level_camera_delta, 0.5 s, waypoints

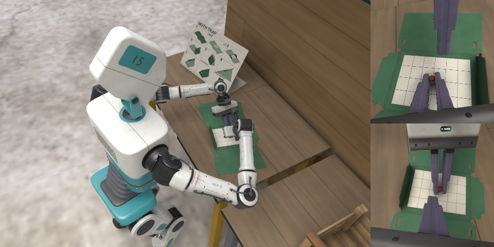R 221 1208 962, -9 86 49, 98 0 18, 0. L 231 1263 1015, 24 82 -52, -91 1 -41, 13. Base. Camera 1284, -1 76 65, 100 1 0

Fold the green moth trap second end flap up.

R610513528500500500501 L499514501501500501495 B500500500
